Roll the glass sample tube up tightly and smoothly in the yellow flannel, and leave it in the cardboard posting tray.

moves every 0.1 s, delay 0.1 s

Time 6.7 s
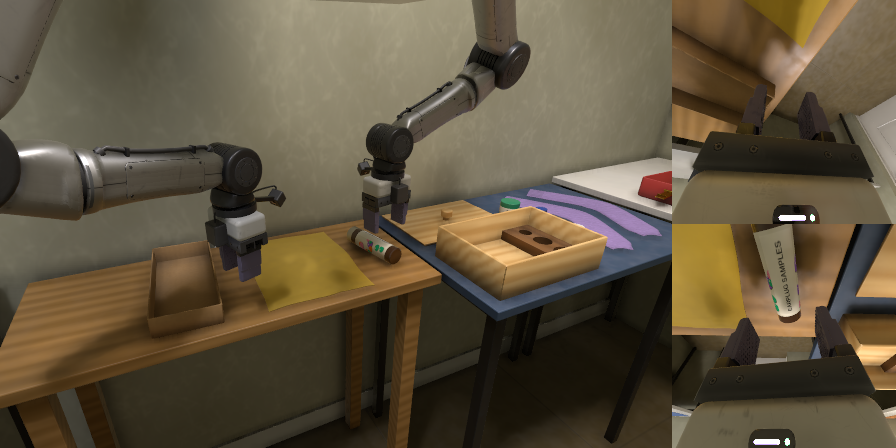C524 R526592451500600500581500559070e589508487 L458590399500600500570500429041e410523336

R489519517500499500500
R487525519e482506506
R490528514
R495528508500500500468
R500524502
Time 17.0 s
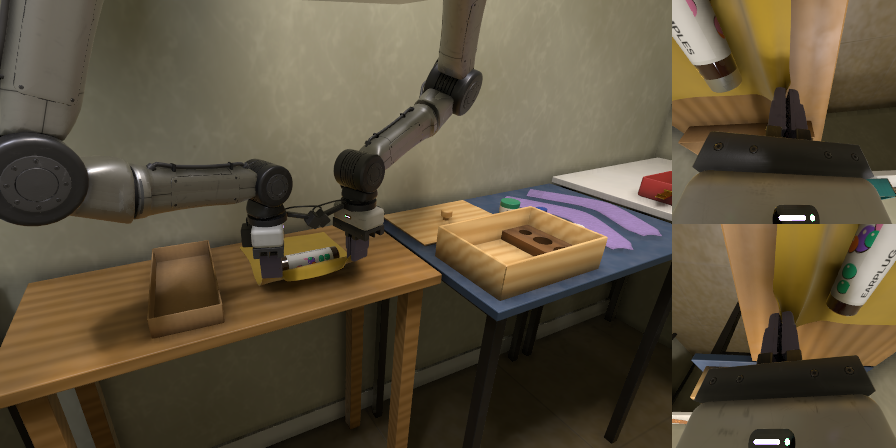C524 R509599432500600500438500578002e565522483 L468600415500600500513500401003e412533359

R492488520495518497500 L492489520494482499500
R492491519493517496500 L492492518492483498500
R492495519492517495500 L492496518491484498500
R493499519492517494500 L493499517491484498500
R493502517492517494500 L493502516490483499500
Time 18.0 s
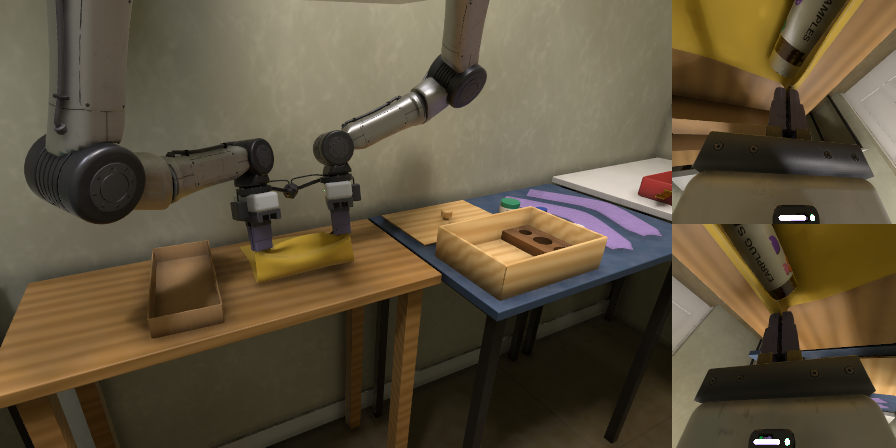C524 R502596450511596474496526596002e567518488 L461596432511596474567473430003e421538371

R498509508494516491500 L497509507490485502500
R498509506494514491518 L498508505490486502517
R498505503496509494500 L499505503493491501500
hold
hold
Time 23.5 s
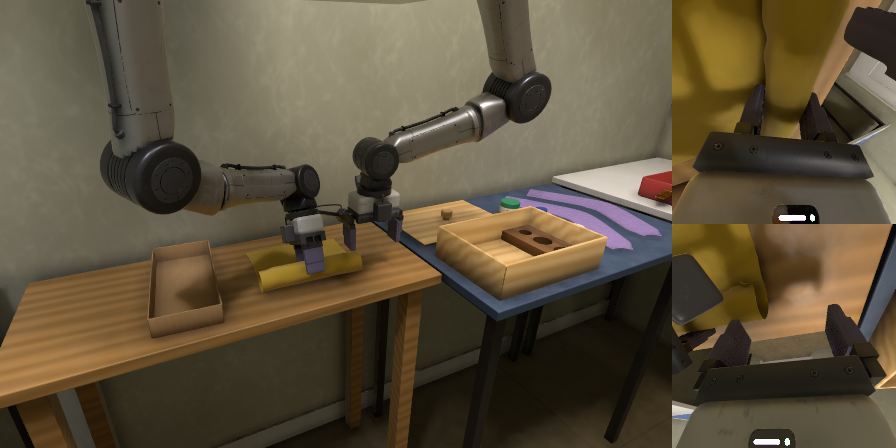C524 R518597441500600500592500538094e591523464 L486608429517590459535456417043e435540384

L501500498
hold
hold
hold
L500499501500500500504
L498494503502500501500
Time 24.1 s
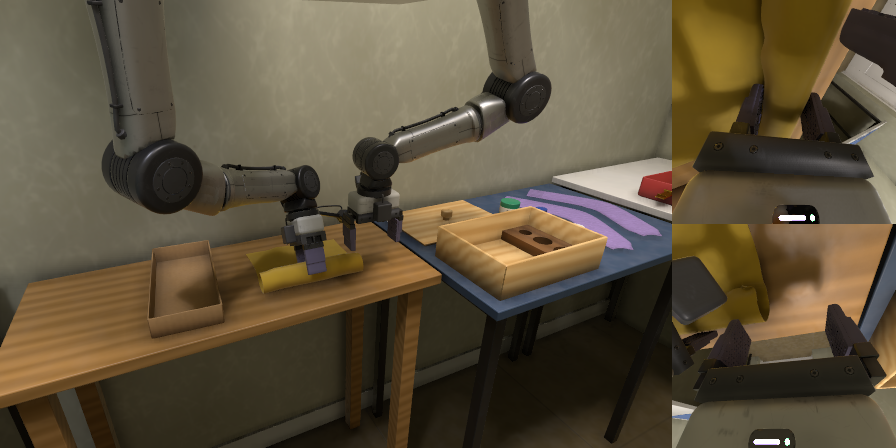C524 R518597441500600500592500538094e591523464 L487608429518589458535455418048e435540384

L494489505505500502540
L486489501510500504540
R499500499 L478490495513500505537
R492502495 L473491490514500506500
R484503491 L471491490515500506500
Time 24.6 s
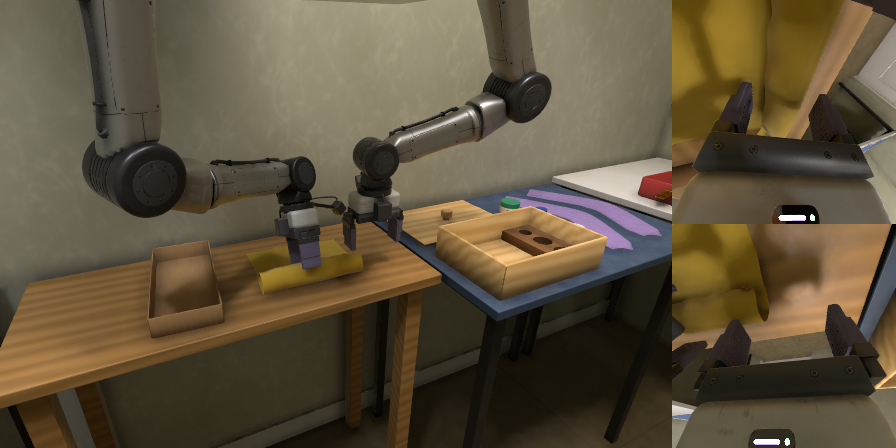C524 R518597441500600500592500538094e591523464 L482604429513594470537467413075e429540379

R475505486 L470492490516500507500
R470506483 L470492490515500507500e476491470
R473505484 L475494490512500505500
R481503488 L482495493509500504500
R491502495 L491497498506500502500
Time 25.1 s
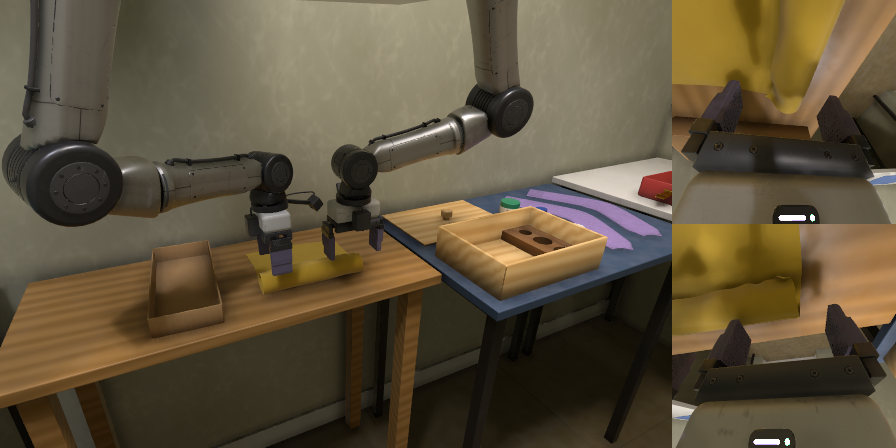C524 R505600434500600500592500538094e579531458 L466599424502600497539496408094e414535363

hold
hold
hold
hold
hold
L500500500500479500500
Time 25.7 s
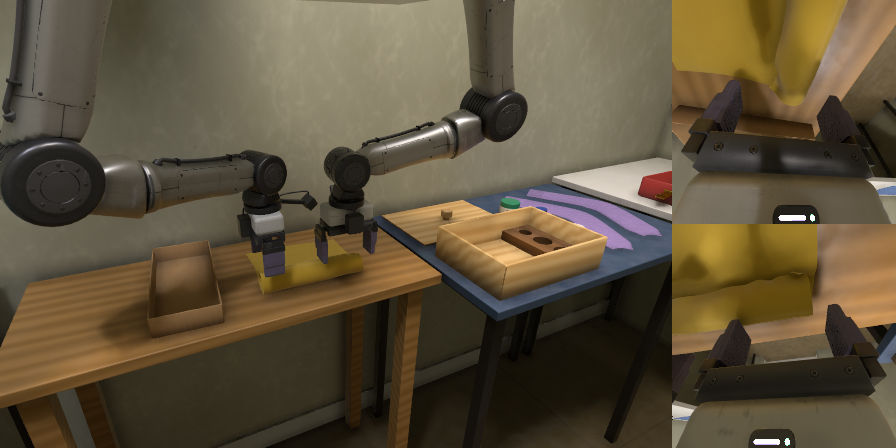C524 R504600433500600500592500538094e578531458 L465599424500600500539500408094e414534362

L500500500500459500500
R501503499 L501500499500448500500
R500505500 L500500500500447500500
R500506501 L499500500500447500500
R499505502 L500500500500448500500
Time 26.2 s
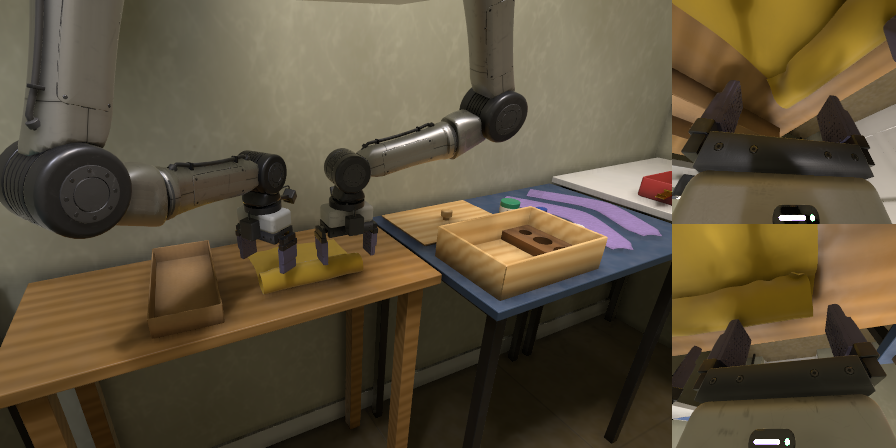C524 R504601433500600500592500538094e578531457 L464599424501600500591499460094e430535351

R497503506 L501500500500448500500
R495502514e494498510 L501501501500451501500
R491502523 L504503503500466501500
R489501529 L508504505500484500500
R490501526 L510505506500494500500
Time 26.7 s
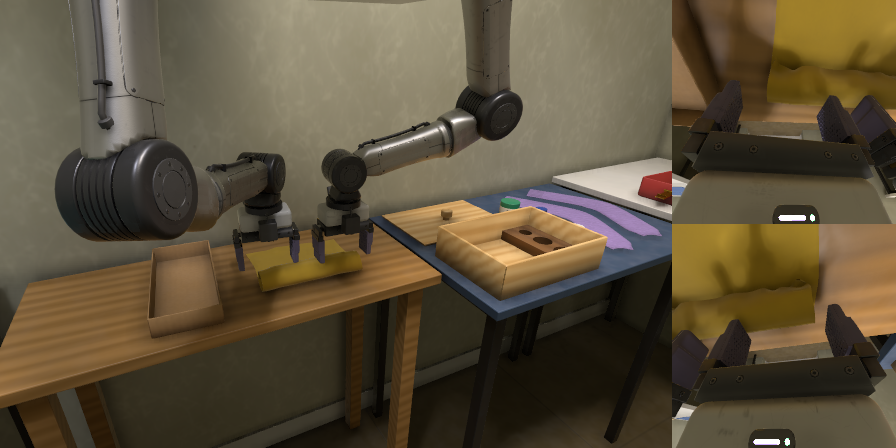C524 R501602439499600500592501539094e576530462 L466600424500600500594500535094e449534347

R492501521 L510505505500496500500
R496499511 L507505503
R498498505 L502504502
R499496500 L497503507
R500495500 L493501514
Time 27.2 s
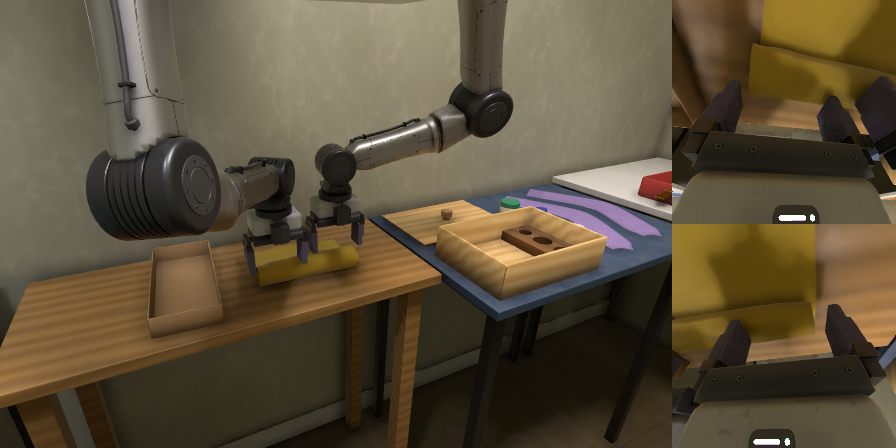C524 R498602446500600500592500538094e574530464 L469602426500600500592500539094e452535349

R501496500 L490501523
L488501527
R500502500 L489501525
R500504500 L491501519
R500505499 L495500510
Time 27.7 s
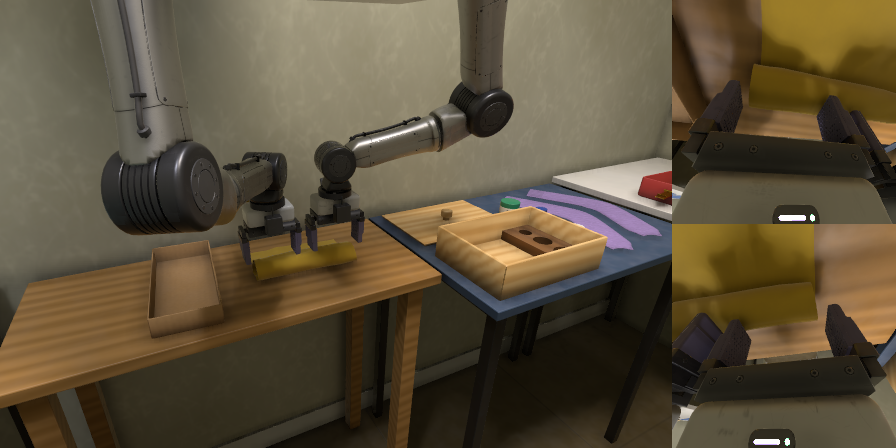C524 R498601446500600500592500538094e574530464 L464602438501600501592499539094e450538359

R499505500 L498498503
R497503507 L500496500
R495502515 L500495500
R491502523e491497514 L500496500
R489501527
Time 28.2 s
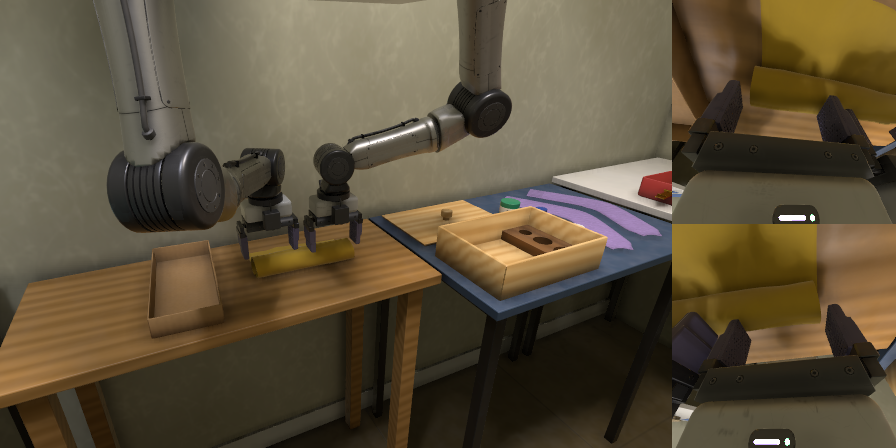C524 R497602449499600500592501538094e573530465 L463601439500600500592499539094e450538360

R490501526 L500502499
R492501520 L500504500
R496501511
L500501500
hold
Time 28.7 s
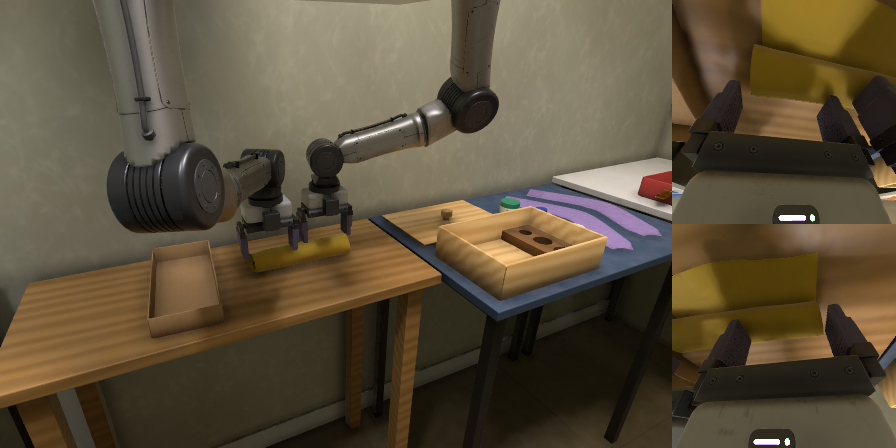C524 R492602460500600500592501538094e569529470 L463601439500600500592500539094e450538360

hold
R501500500 L500502499
R501498500 L500504500
R501496500 L498503506
R500495500500499500500 L494501514
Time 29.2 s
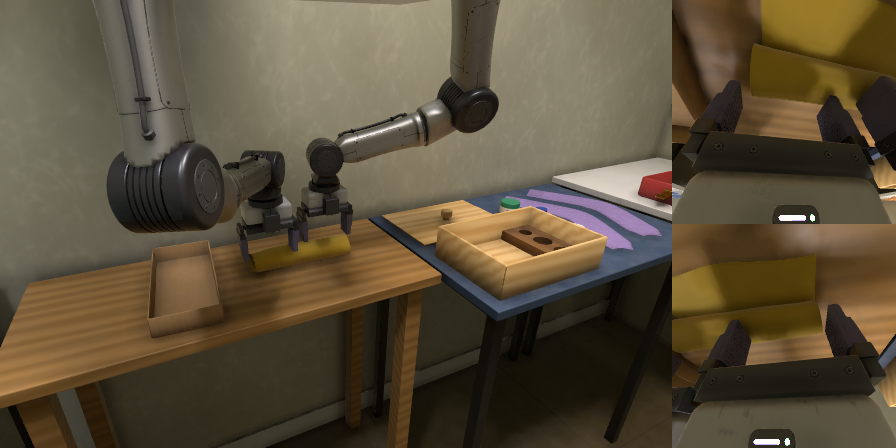C524 R493601459500600500592500538094e569528471 L463602440501600500592499539094e450539361

R500496500 L490501523
R500498499 L489501527
R500502499 L489501525
R500504499 L491500519
R501505500 L495500511
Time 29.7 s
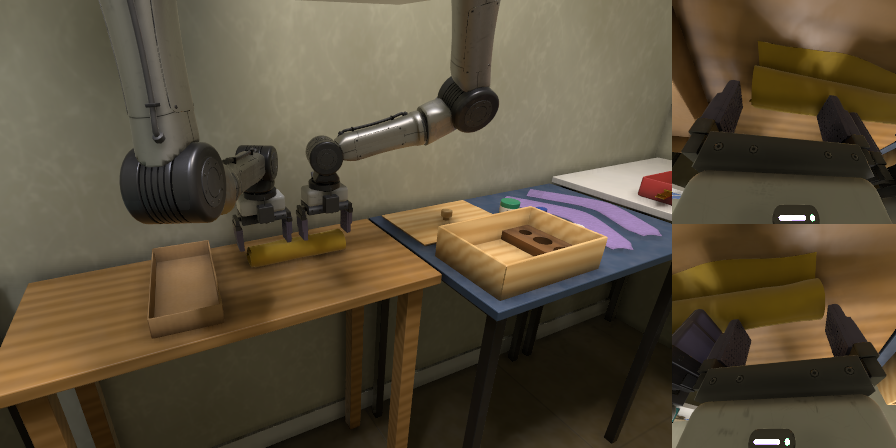C524 R493601459500600500592500539094e569528471 L458602451501600501592499539094e448540370

R500504500 L498498504
R497503506 L500496500
R494502514 L500495499
R490502523
R488501527
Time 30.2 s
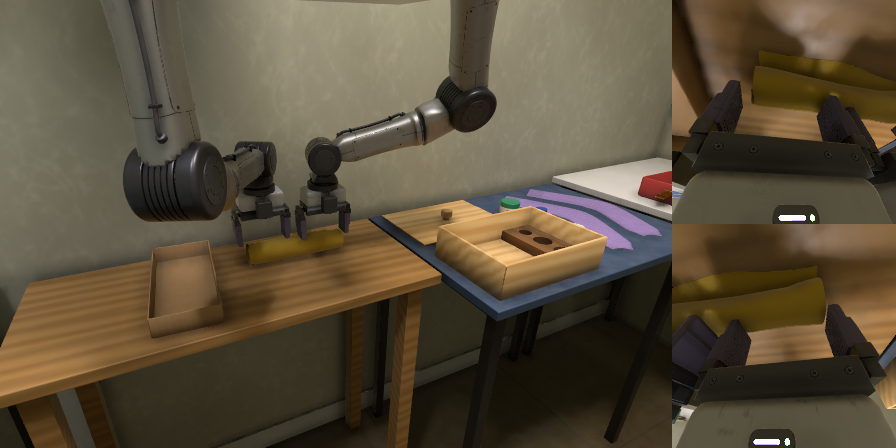C524 R490602464499600500592501539094e567528472 L458600452500600500592500539094e448540372

R490501526e487495512 L500502499
R492501520e490496511 L500504500
R496499512 L501505500
R499498504 L500504501
R500496500 L497502506
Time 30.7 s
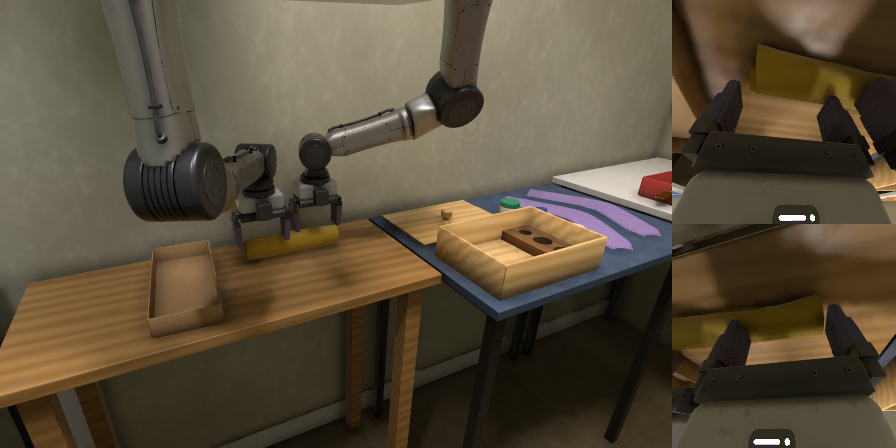C524 R487601473500600499592501539094e564527476 L458602452500600500592500539094e448541372

R499495500 L493502514
R500494501 L490501523
R500495501 L488501527
R500496500 L489501525
R500497500 L491501519
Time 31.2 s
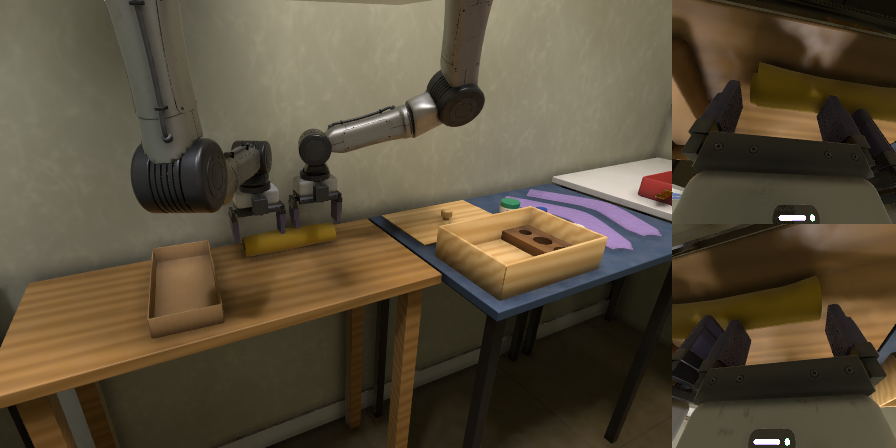C524 R487599473500600500592500539094e564526477 L453602462501600501592499539094e446541380

L495501511
hold
hold
hold
R507496499 L502495499500501501486
R516491498 L506489499500504501500
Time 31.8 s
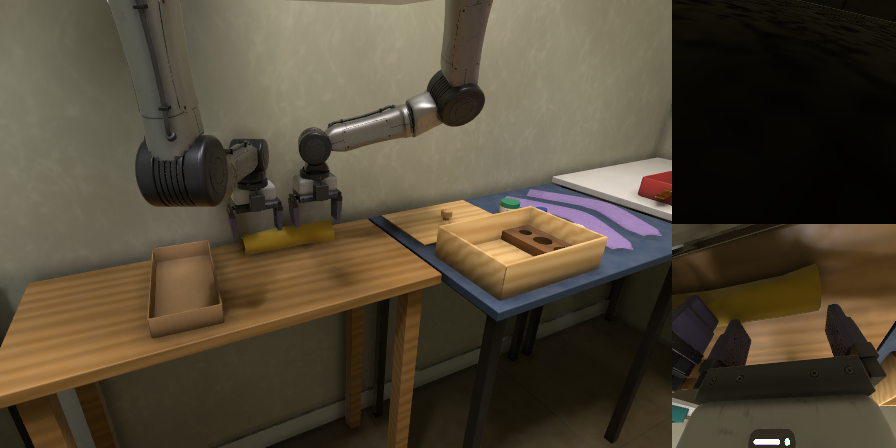C524 R487598473500600500592500539094e565526477 L452602466501600500592499539094e445541385

R528486496 L514489498500510500500
R535482495 L520493498500516500500
R540478494 L522495497500519500500
R542477494 L523495497500519500500
R541478495e540478503 L521495497500517500500
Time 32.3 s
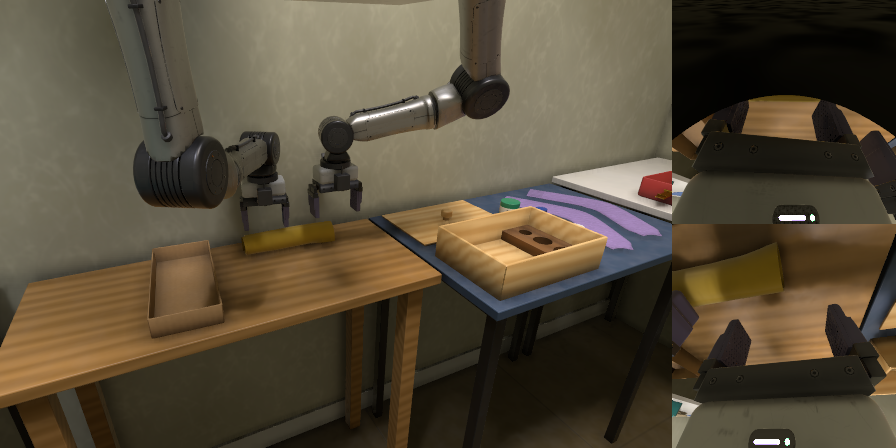C524 R501590471500600500592500539094e579521478 L459598465500600500598500520080e445541385

R538480495 L519496497500519500500
R529484496 L511498498500531500500
R520489497 L504499499500544500500
R509495499 L498500500500552500500
R502498500 L498500501500554500500
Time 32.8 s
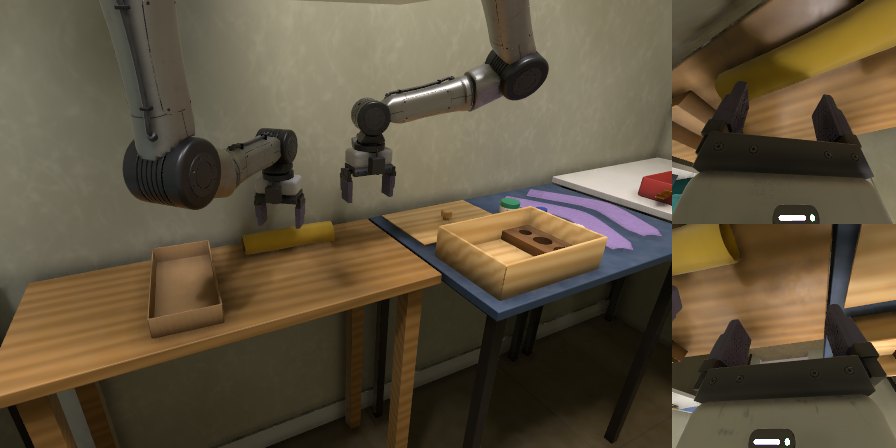C524 R518581468500600500592500539094e596512478 L467596464500600500595500470080e439541387

L499500500499554500500
L500500500499550500500
L500500500500532500500
hold
hold
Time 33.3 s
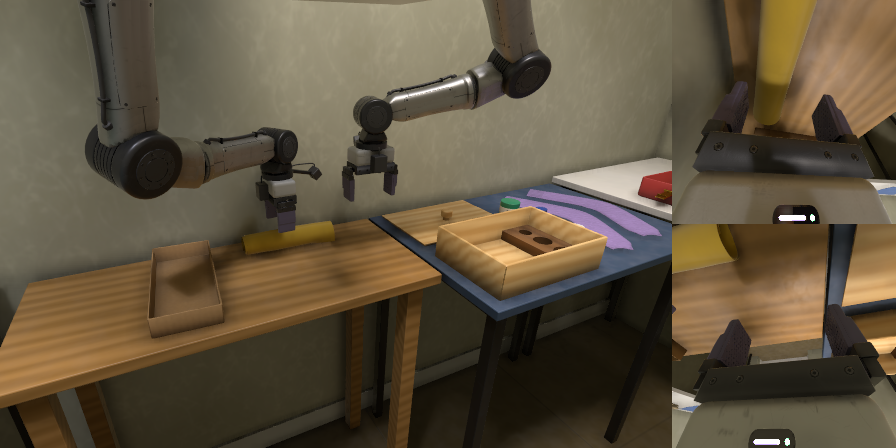C524 R518581469500600500592500539094e596511478 L466596464500600500540500409080e424538395

hold
hold
hold
L506505507
L512511513
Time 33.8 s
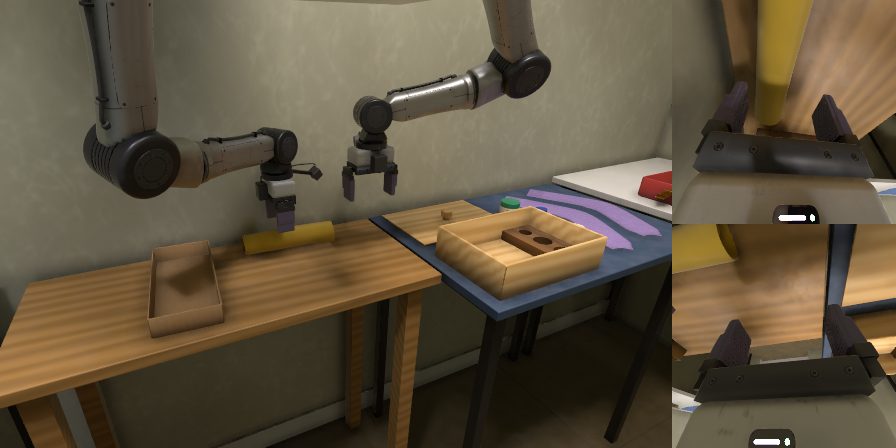C524 R519581468500600500592500539094e596511478 L466596464500600500540500408080e424538395

L514521515
L511528511500501500462
L505527505
L501520502500500500500
R500500500 L500511500
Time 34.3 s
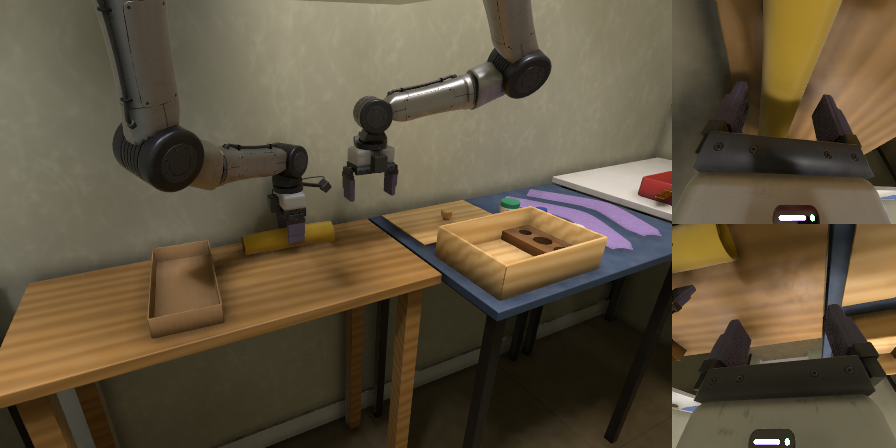C524 R519581468500600500592500539094e596511478 L471606469500600500539500408080e431538402

hold
L500500500
hold
hold
hold
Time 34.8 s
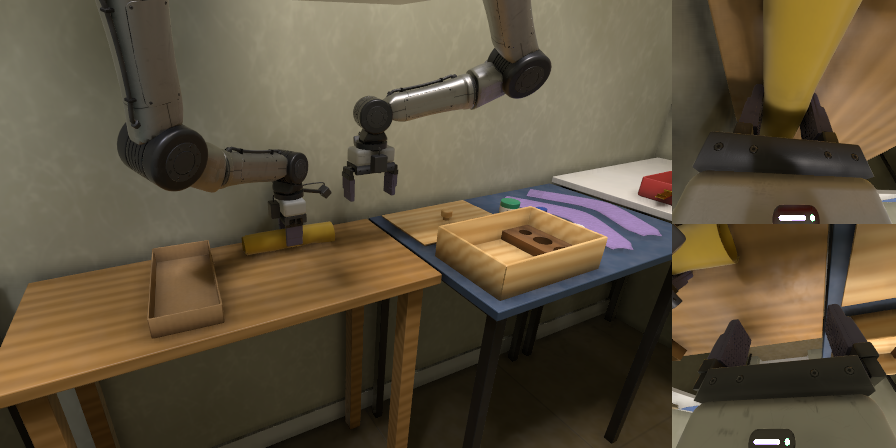C524 R519581468500600500592500539094e597511478 L471609469500600500539500408044e432538402

L500490499
L500479498500500500497
L499472495500499500500
L495472492500497500500
L490478488501492502500
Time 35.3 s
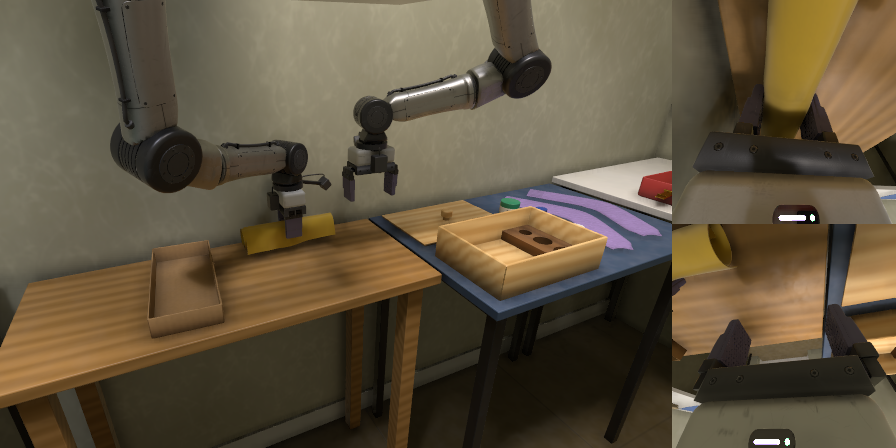C524 R519581468500600500592500539094e597511478 L471602468500600500540500408044e430538400

L484487484501485503500
L480495480501481503500
L477498479501481503500
L476499478501481504500
L477499478501480504500
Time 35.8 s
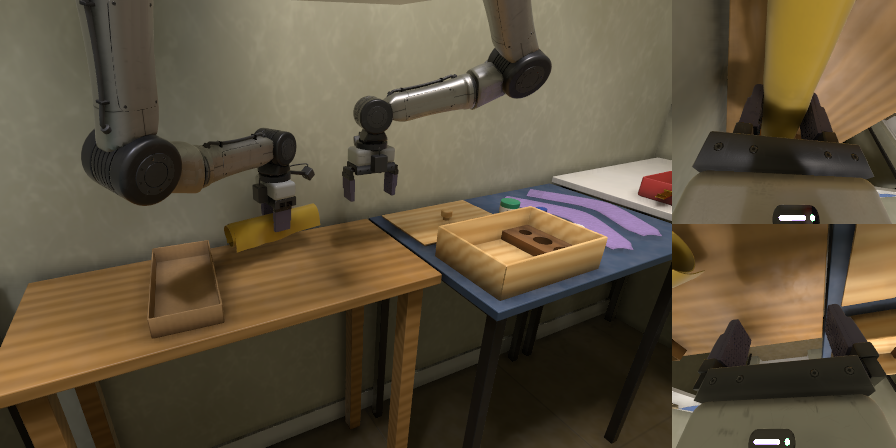C524 R519581468500600500592500539094e597511478 L463596460496600502561504421044e425539388

L476499478501480504500
L476499478502481503500
L476499478502481503500
L476499478501481504500
L477499478501480504500
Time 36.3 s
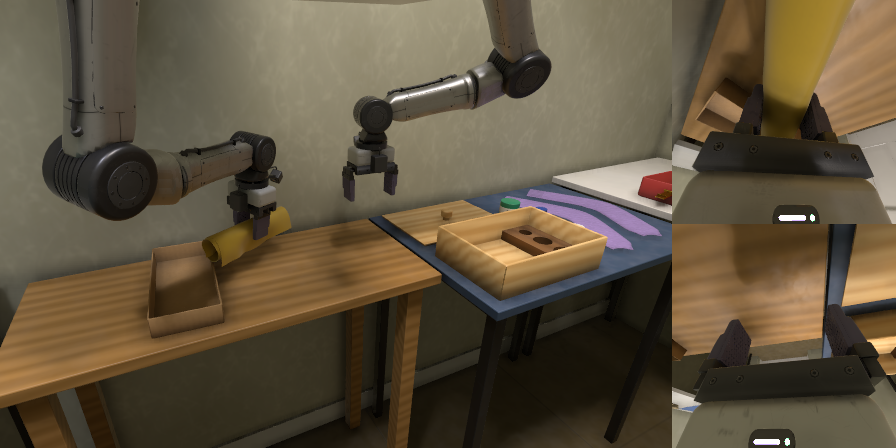C524 R519581468500600500592500539094e597511478 L451595448489599502584510447044e423539374

L476499479501480504500e495495476
L476499478501480503500
L476499478502481503500
L477499477502481504500
L477498477501481504500
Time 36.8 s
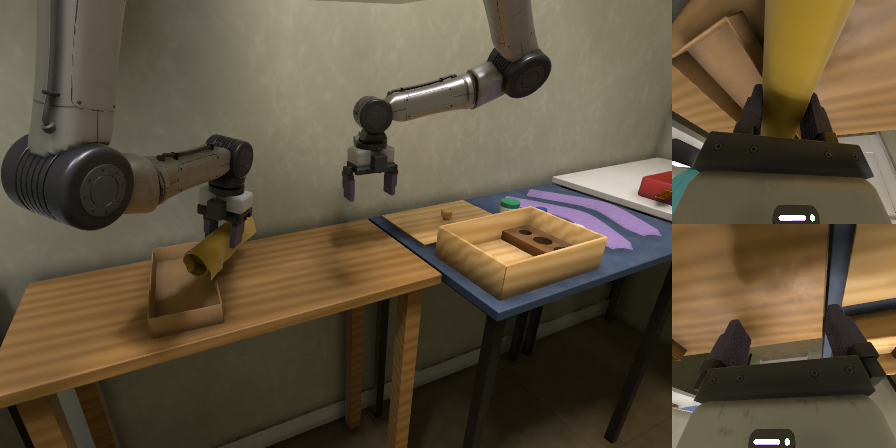C524 R519581469500600500592500539094e596511478 L437595436483598499597517483044e421536358

L477498478501481504500
L476499479501481503500
L477499478501480503500
L477499478501481504500
L480498480501483504500
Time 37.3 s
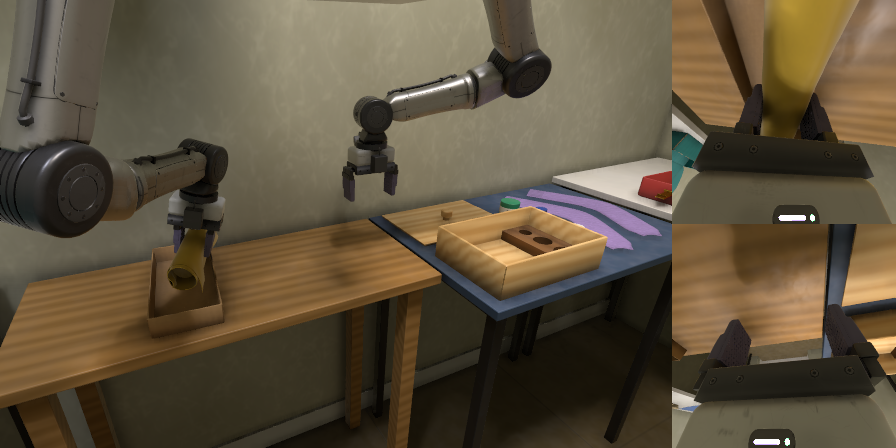C524 R519581468500600500592500539094e596511478 L426594425478597494596522514044e421533349

L483499483501486503500
L490499490501491501500
hold
hold
L500500501
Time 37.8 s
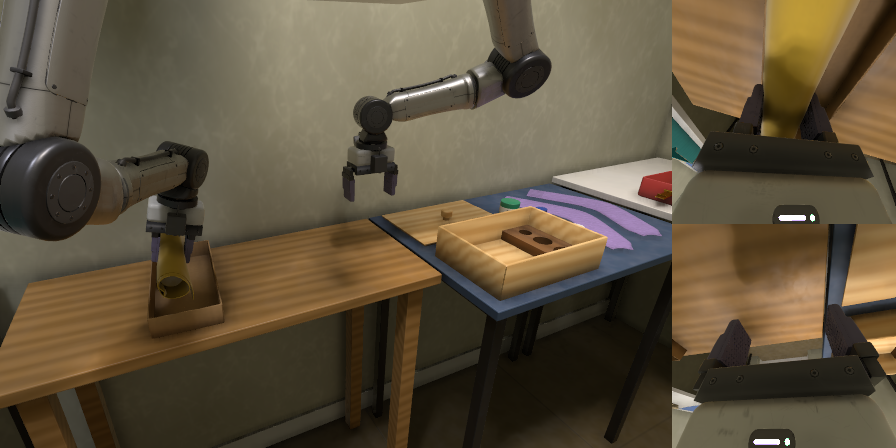C524 R519581468500600500592500539094e596511478 L419594418476597491591525534044e422531343

L500500500
hold
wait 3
L500509500
L499518500
L500525500
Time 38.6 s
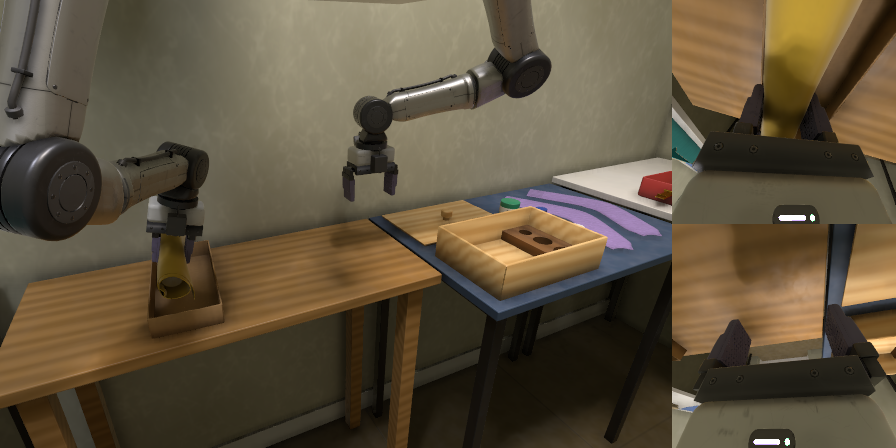C524 R519581468500600500592500539094e596511478 L419595419476597491591525534044e423531344

L500526500
L502521501
L504514501
L506508502
L507505502
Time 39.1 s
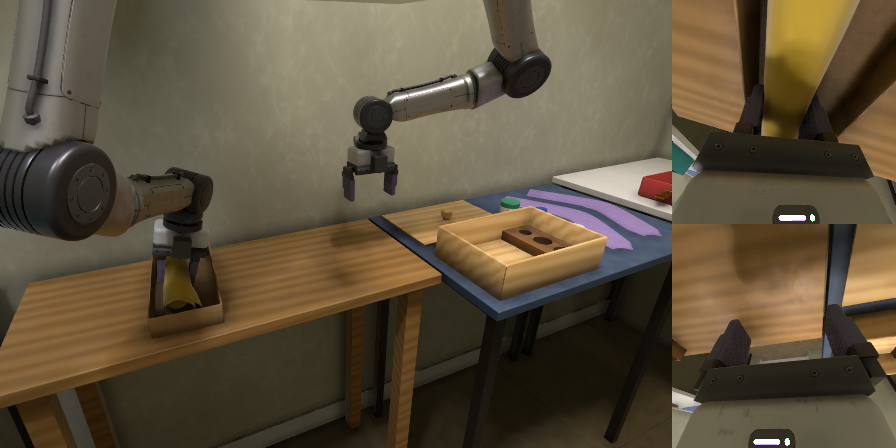C524 R519581468500600500592500539094e596511478 L420606419476597491591525534044e425533347

L507503503
L506503503
L504502502
hold
hold
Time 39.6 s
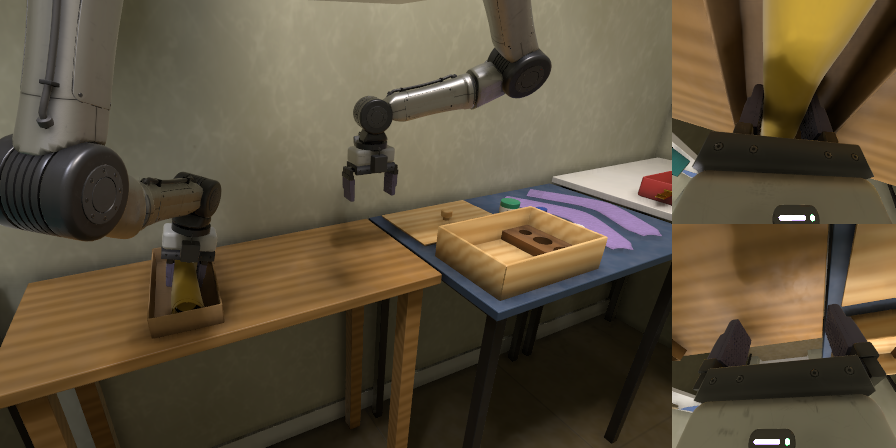C524 R519581468500600500592500539094e596511478 L423608420476597491591526534044e427534348

hold
L500500500500500500514
hold
hold
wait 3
L501496500
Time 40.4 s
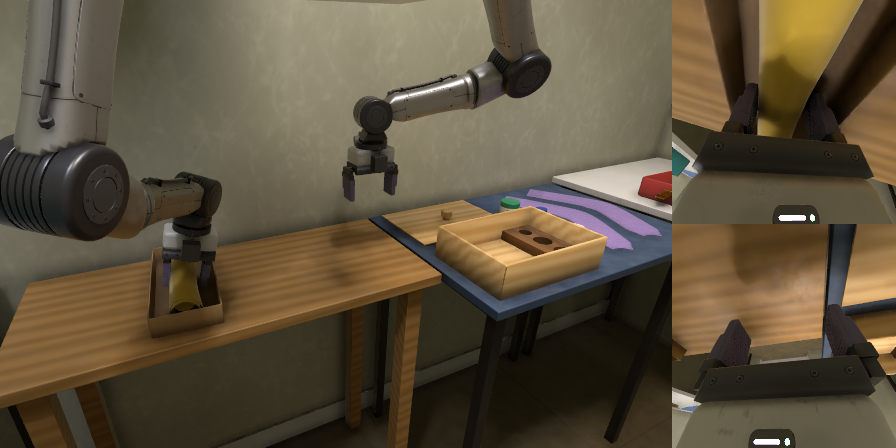C524 R519581468500600500592500539094e596511478 L423608420476597491591526534058e427534348

L503489501
L504481501501500499500
L503474501502500496500
L503470499502500493536
L504466498503500490500e489492486
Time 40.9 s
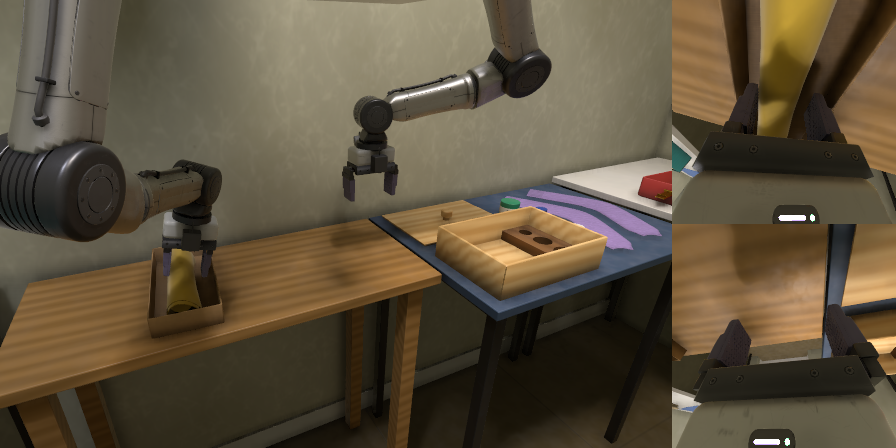C524 R519581469500600500592500539094e596511478 L424601420478597492591523534058e426533346

L506464492503500490500e489489481
L509464484503500491500e492487475
L511466477503500493500
L512468475502500494500
L511472478502500494500
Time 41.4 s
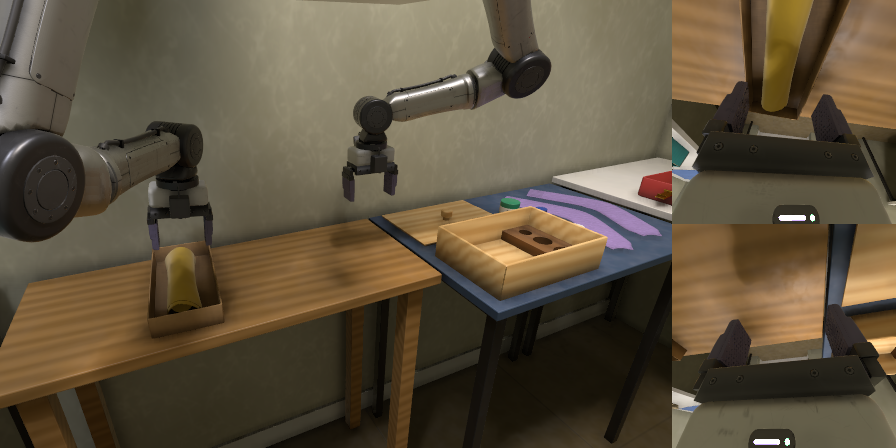C524 R519581468500600500592500539094e597511478 L428583415494600498594507535083e422527335

L508479483501500495500
L505487489
L502495495500500499500
L501499499
hold
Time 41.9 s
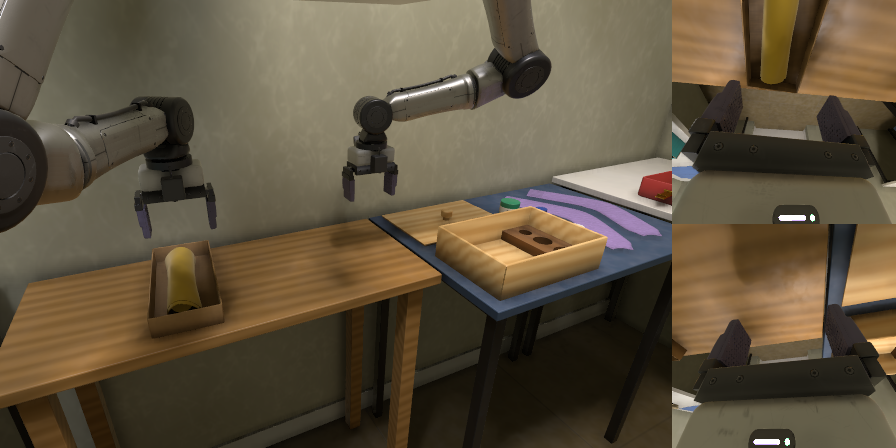C524 R519581468500600500592500539094e597511478 L431573407500600500594500535094e422521326

hold
hold
hold
hold
hold
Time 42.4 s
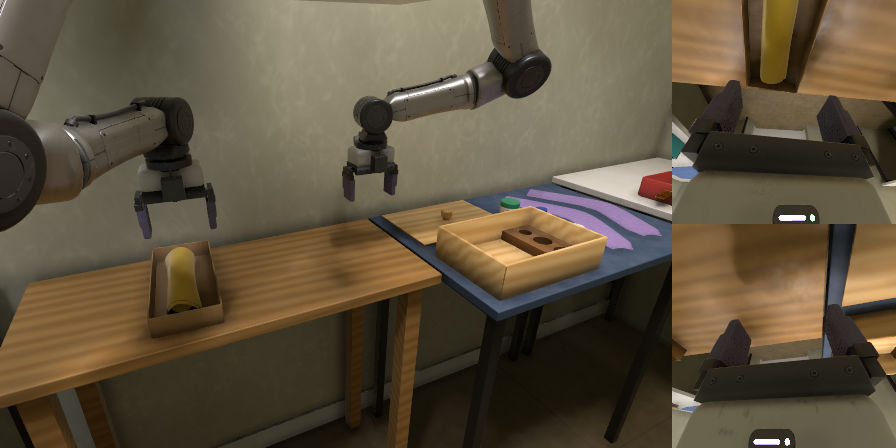C524 R519581468500600500592500539094e597511478 L431573407500600500594500535094e422521326

hold
hold
hold
hold
hold
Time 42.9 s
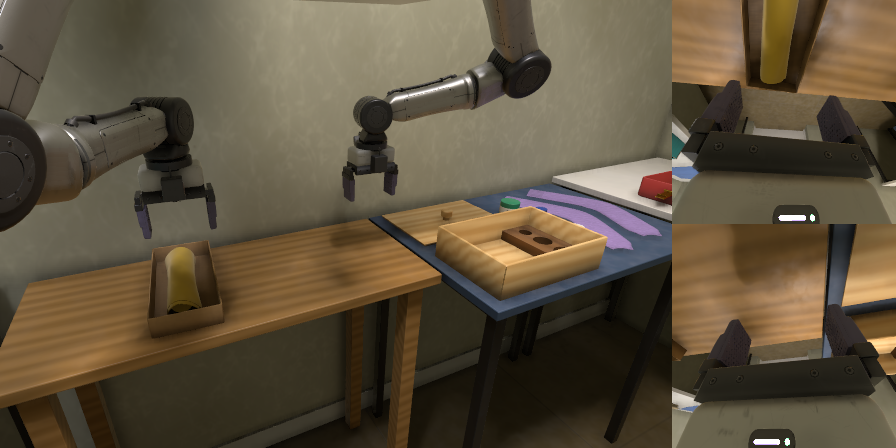C524 R519581468500600500592500539094e597511478 L431573407500600500594500535094e422521326

done
